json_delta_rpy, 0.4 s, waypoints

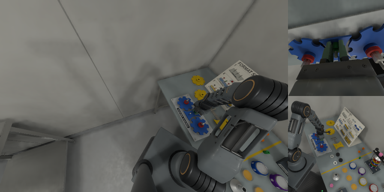R 456 19 901, 0 0 -100, -61 -79 0, 18. Base. Camera -3 204 1600, 43 28 -86, 55 -84 0

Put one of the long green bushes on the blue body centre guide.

{"arm": {"position": {"x": 0.1, "y": 0.1, "z": 0.2}, "grip": 0.31}, "base": {"forward": 0.2, "left": 0.0, "turn_left": -0.1}}
